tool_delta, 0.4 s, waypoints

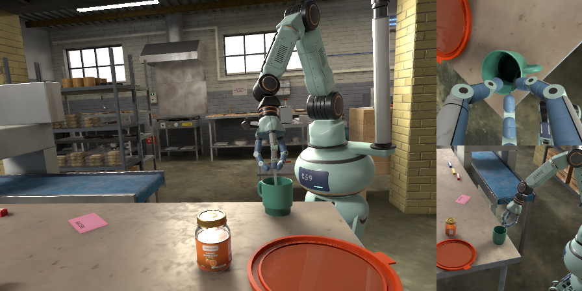R 153 204 825, -1 91 -41, 2 41 91, 22, tips 0 -19 147, 16 9 147, -16 9 146. Camera 334, -1 16 99, 100 6 0

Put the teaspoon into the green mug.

R500484437500500500501t500499500i500499500m501500500
